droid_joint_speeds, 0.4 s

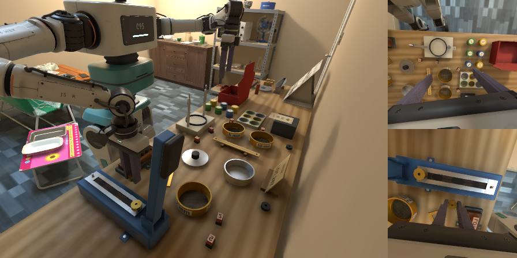R joints 77 80 -102 122 74 -70 -35, 332 -357 66, 0 0 -100, -99 16 0, 27. L joints 93 46 -77 101 95 -105 56, 458 224 288, 0 0 -100, 0 100 0, 128. Torso joints 409. Base. Camera 658 -700 524, -30 80 -52, 92 38 5

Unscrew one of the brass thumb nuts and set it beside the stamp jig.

[-0.23, -0.15, -0.09, -0.18, -0.21, 0.27, 0.12, 0.82, 0.00, 0.00, 0.00, 0.00, 0.00, 0.00, 0.00, 0.00, 0.000, 0.000, 0.000, 0.000]
